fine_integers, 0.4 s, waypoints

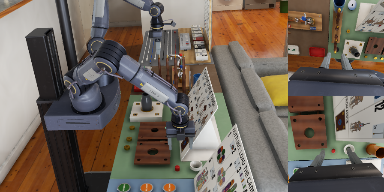R 484 -359 108, 0 18 -98, 100 3 0, 73. L 381 251 305, 0 0 -100, 0 -100 0, 34. Base. Camera 474 -1479 933, -10 88 -46, 99 7 -7
48354,-35875,10808,-20901,-21612,-1904,7312,38087,25073,30509,31396,24,-72,3399,0,0,0

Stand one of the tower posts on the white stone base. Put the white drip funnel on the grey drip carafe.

54677,-37993,5760,-19758,-22336,-2113,7312,38137,25162,30125,31429,-45,-37,3399,1,14,-2
